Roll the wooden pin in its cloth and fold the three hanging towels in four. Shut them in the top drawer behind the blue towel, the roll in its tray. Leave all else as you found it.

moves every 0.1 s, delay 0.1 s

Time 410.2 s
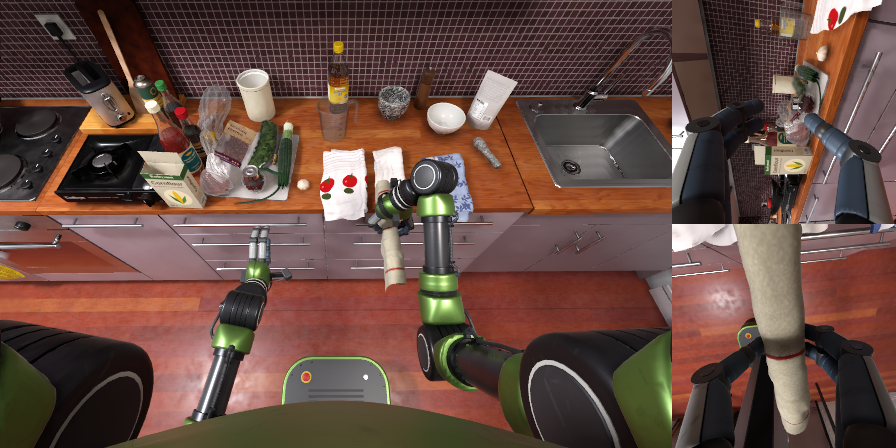C560 R539677350507600501600493499033t500474645i512523647m488525647e555655270 L453678345501508600500600492044t500532645i512470647m488470647e437646207 E500560

hold
B500501500
B499502500
B499504500
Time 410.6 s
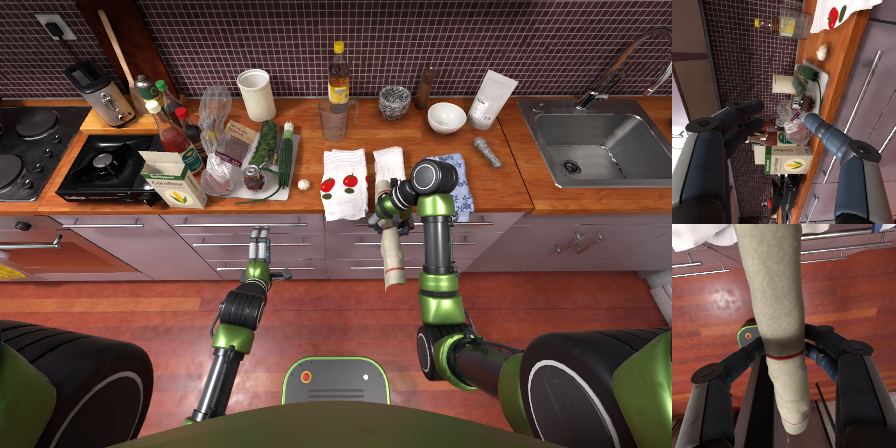C560 R538677350507600501600493499033t500474645i512523647m488525647e555655270 L453678345501508600500600492044t500532645i512470647m488470647e437646207 E500560

B499506500
B499507500
B499508500
B498509500
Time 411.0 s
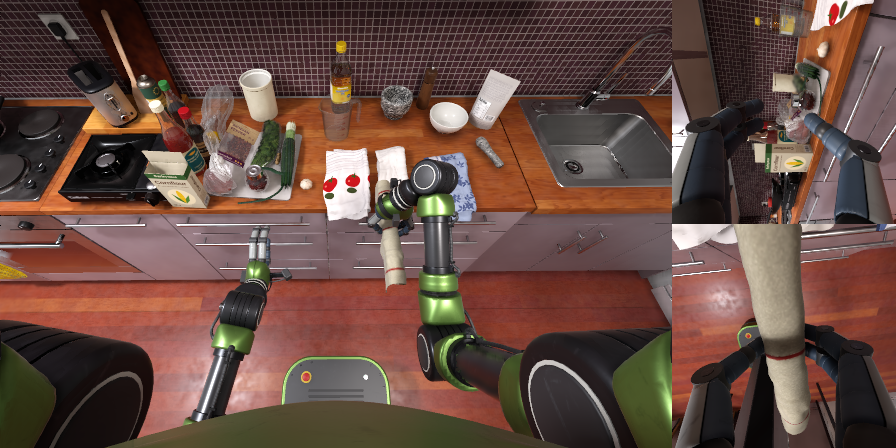C560 R538677350507600501600493499033t500474645i512523647m488525647e555655270 L453678345501508600500600492044t500532645i512470647m488470647e437646207 E500560

B498509500
B498509500
B498510500
B498510500
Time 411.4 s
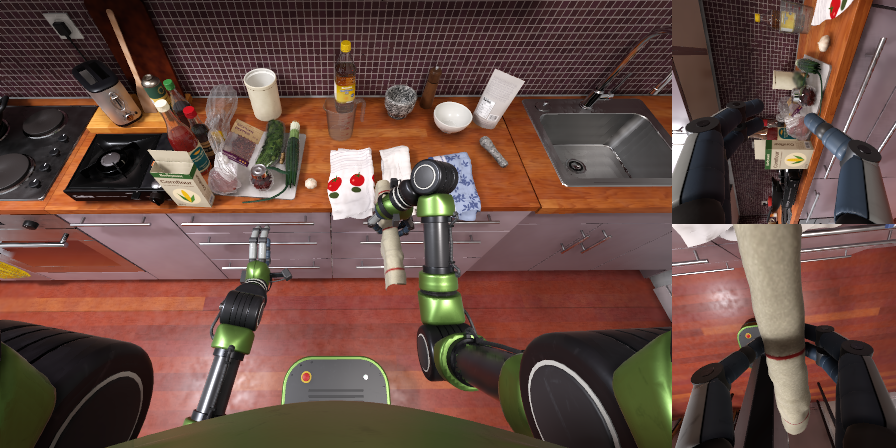C560 R538677350507600501600493499033t500474645i512523647m488525647e555655270 L453678345501508600500600492044t500532645i512470647m488470647e438646207 E500560

B499509500
B499509500
B499508500
B498507500
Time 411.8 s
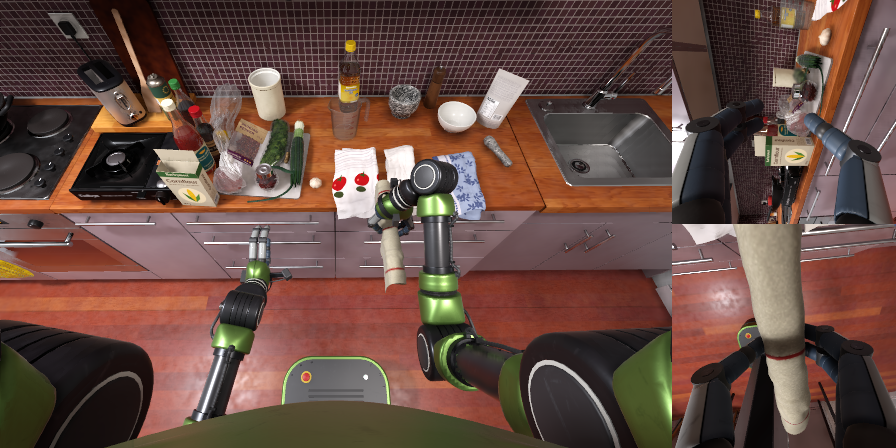C560 R538677350507600501600493499033t500474645i512523647m488525647e555655270 L453678345501508600500600492044t500532645i512470647m488470647e438646207 E500560

B499505500
B499504500
hold
B500501500
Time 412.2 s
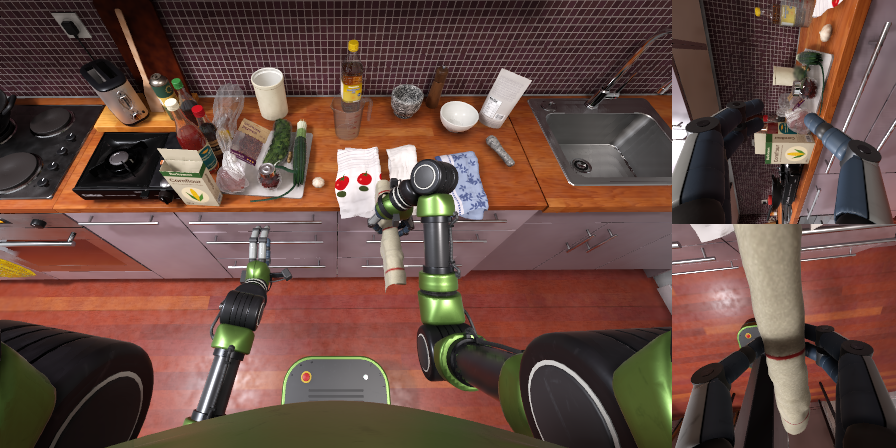C560 R539677350507600501600493499033t500474645i512523647m488525647e555655270 L453678345501508600500600492044t500532645i512470647m488470647e437646207 E500560

B500501500
B500503500
B499504500
B499506500
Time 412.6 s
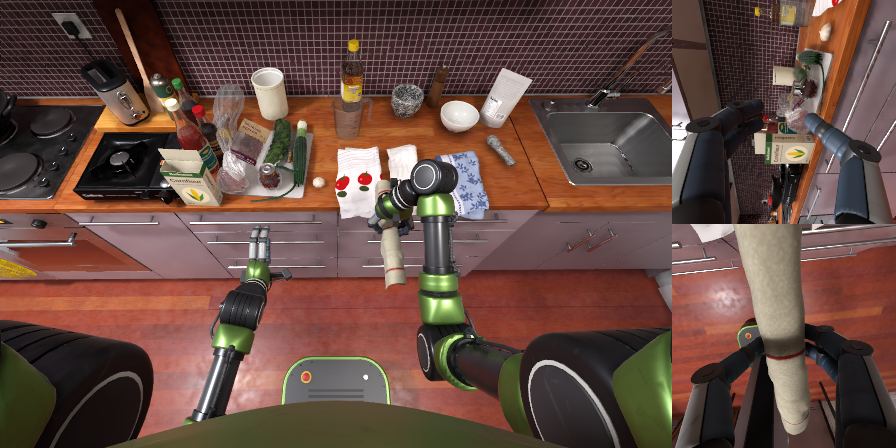C560 R538677350507600501600493499033t500474645i512523647m488525647e554655270 L453678345501508600500600492044t500532645i512470647m488470647e437646207 E500560

B499507500
B498508500
B498509500
B498509500
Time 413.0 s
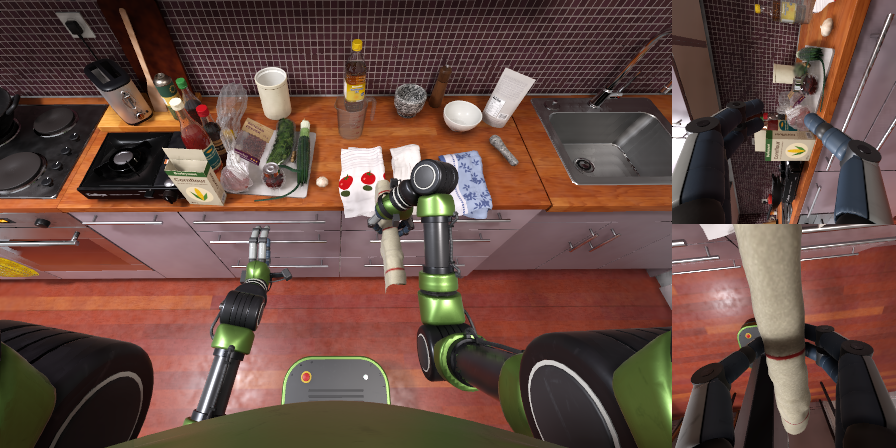C560 R538677350507600501600493499033t500474645i512523647m488525647e555655270 L453678345501508600500600492044t500532645i512470647m488470647e437646207 E500560

B499510500
B498510501
B498510501
B498509500
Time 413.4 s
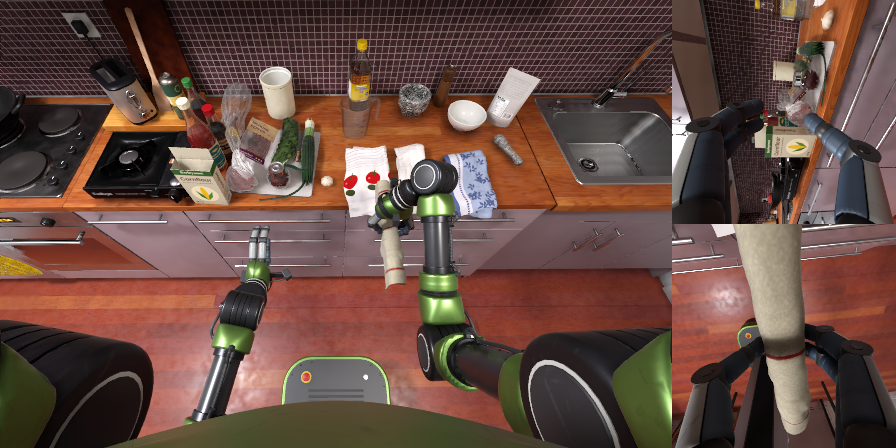C560 R538677350507600501600493499033t500474645i512523647m488525647e555655270 L453678345501508600500600492044t500532645i512470647m488470647e437646207 E500560

B499508499
B499507500
B499507500
B499506500
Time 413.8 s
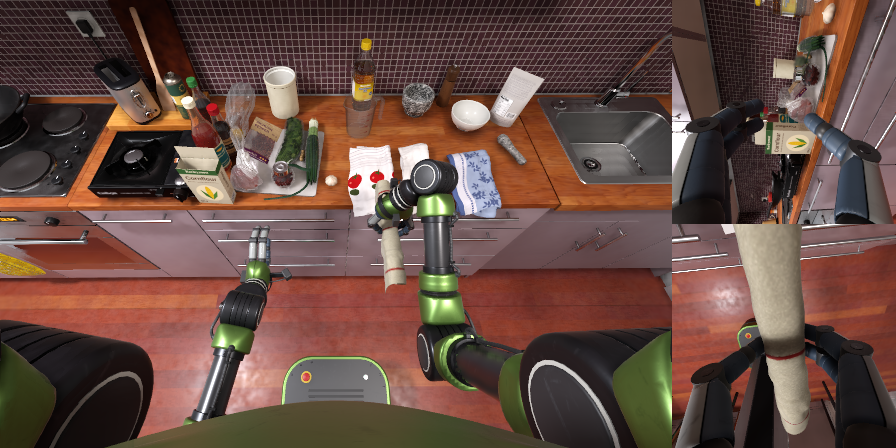C560 R538677350507600501600493499033t500474645i512523647m488525647e555655270 L453678345501508600500600492044t500532645i512470647m488470647e438646207 E500560

B499504500
hold
hold
B500501500
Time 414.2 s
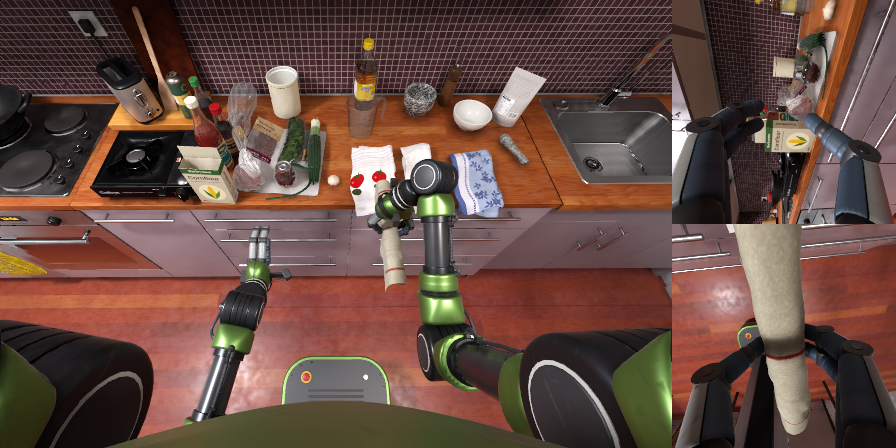C560 R539677350507600501600493499033t500474645i512523647m488525647e555655270 L453678345501508600500600492044t500532645i512470647m488470647e438646207 E500560

B500503500
B499504500
B499506500
B499507500
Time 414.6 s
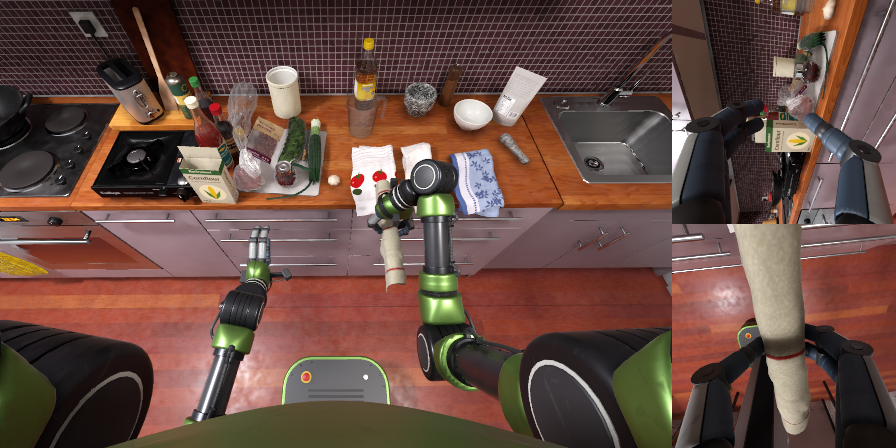C560 R538677350507600501600493499033t500474645i512523647m488525647e555655270 L453678345501509600500600491044t500532645i512470647m488470647e437646207 E500560

B498508500
B498509500
B498510500
B498510500
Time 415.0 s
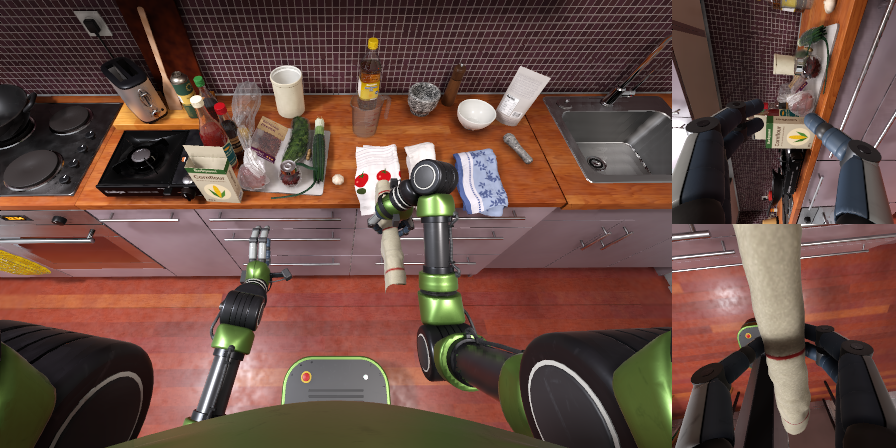C560 R538677350507600501600493499033t500474645i512523647m488525647e555655270 L453678345501508600500600492044t500532645i512470647m488470647e437646207 E500560

B498510500
B499510500
B499509500
B498508500
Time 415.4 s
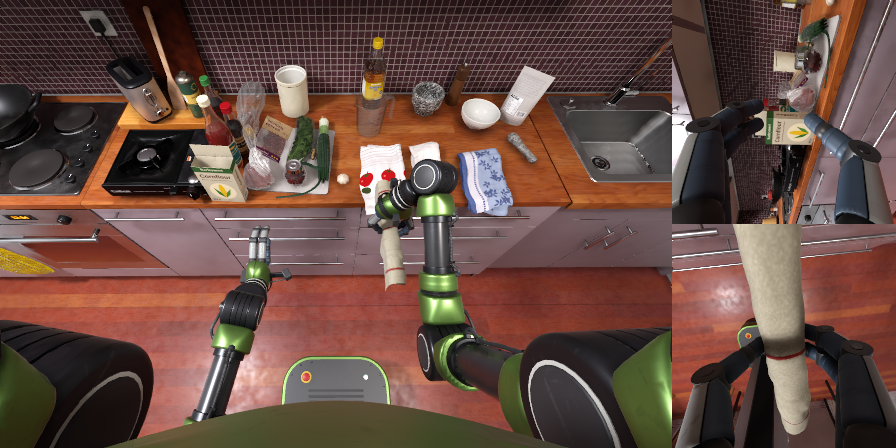C560 R538677350507600501600493499033t500474645i512523647m488525647e555655270 L453678346501508600500600492044t500532645i512470647m488470647e438646207 E500560

B498507500
B499507500
B499505500
B499503500
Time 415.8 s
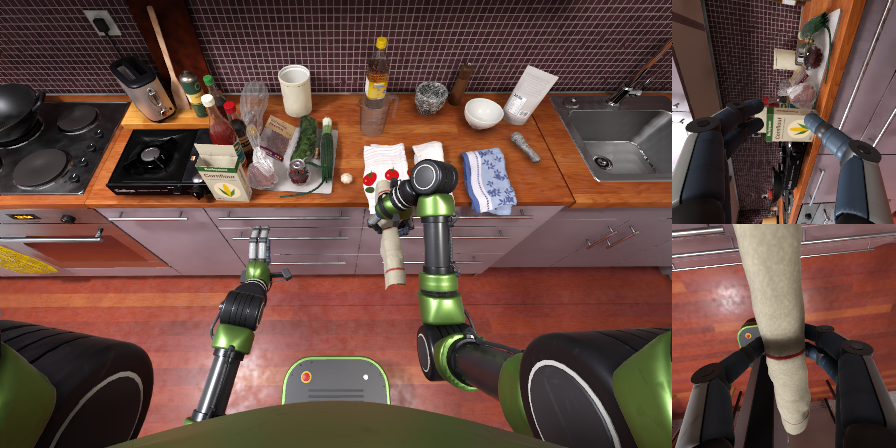C560 R538677350507600501600493499033t500474645i512523647m488525647e555655270 L453678345501508600500600492044t500532645i512470647m488470647e437646207 E500560

B500502500
hold
B500503500
B499505500
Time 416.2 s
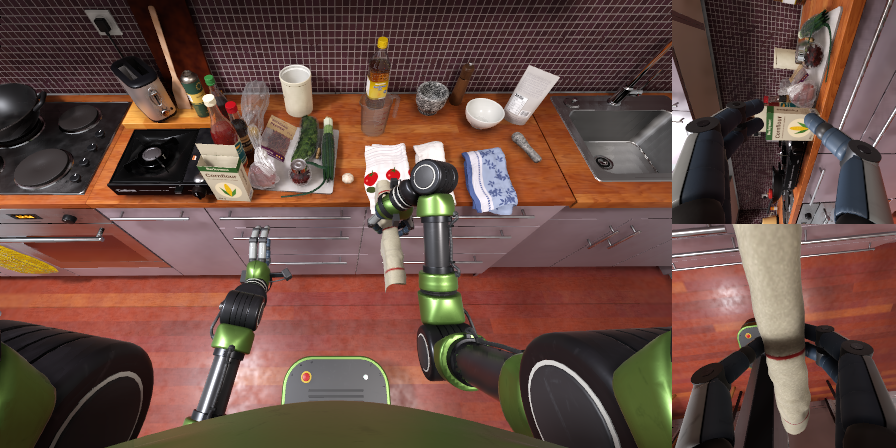C560 R538677350507600501600493499033t500474645i512523647m488525647e555655270 L453678345501508600500600492044t500532645i512470647m488470647e437646207 E500560

B498508500
B498511500
B497514500
B497515501
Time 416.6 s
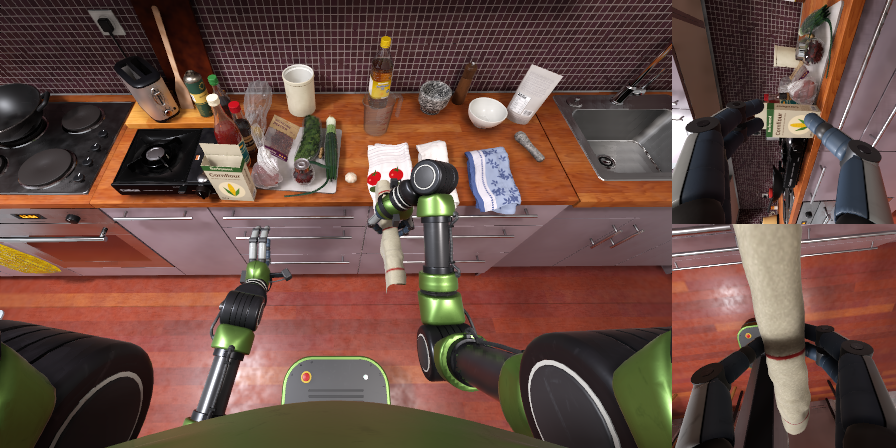C560 R538677350507600501600493499033t500474645i512523647m488525647e555655270 L453678345501508600500600492044t500532645i512470647m488470647e437646207 E500560

B497515501
B498515500
B498515499
B497514500
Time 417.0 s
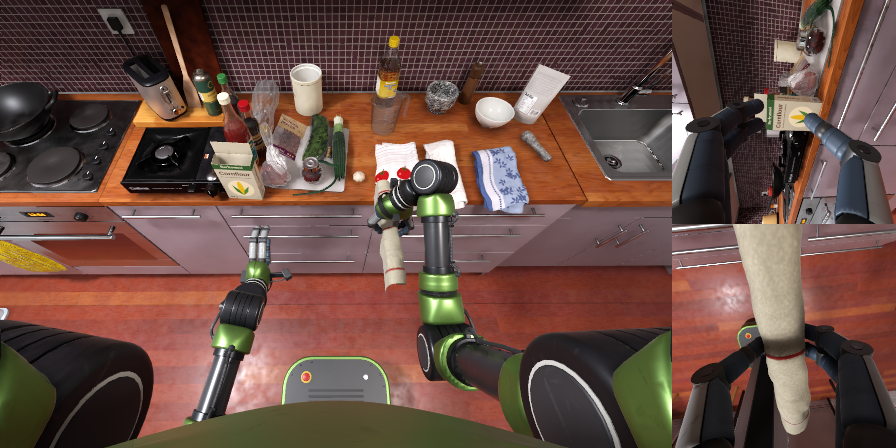C560 R539677350507600501600493499033t500474645i512523647m488525647e556655270 L453678346501508600500600492044t500532645i512470647m488470647e438646207 E500560

B497512500
B498510500
B499508500
B499505500
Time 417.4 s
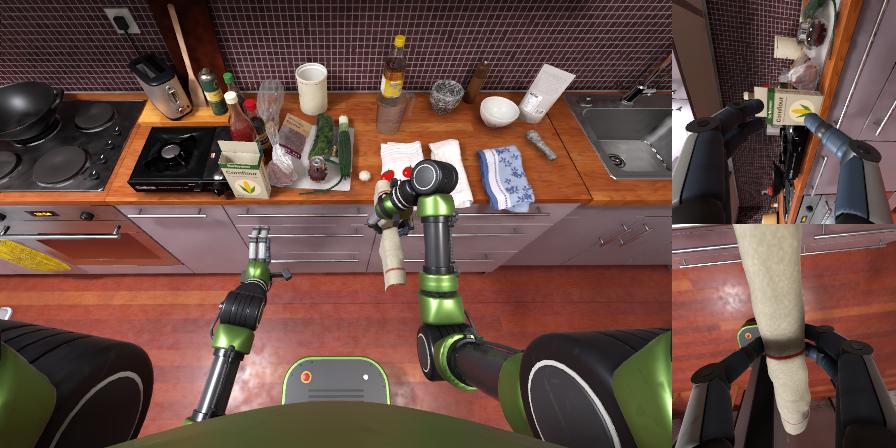C560 R539677350507600501600493499033t500474645i512523647m488525647e556655270 L453678345501508600500600492044t500532645i512470647m488470647e438646207 E500560

hold
hold
hold
hold
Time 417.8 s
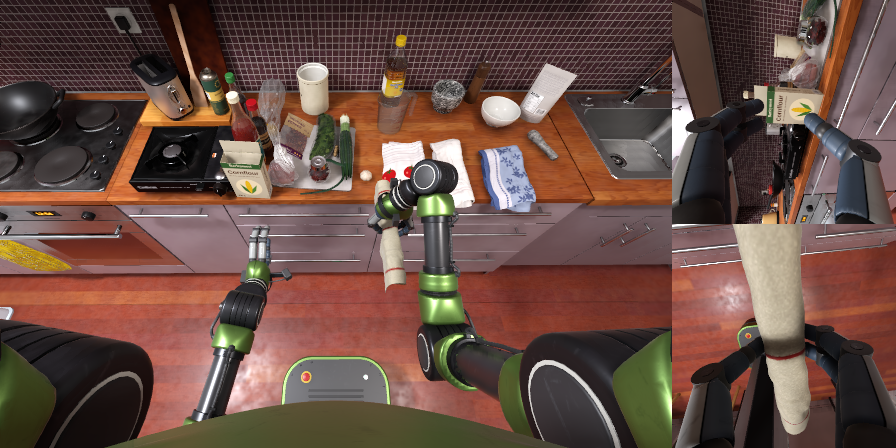C560 R538677350507600501600493499033t500474645i512523647m488525647e555655270 L453678345501508600500600492044t500532645i512470647m488470647e437646207 E500560

hold
hold
L502508502i500501500m500501500
L505519506t500495499i500504499m500504499
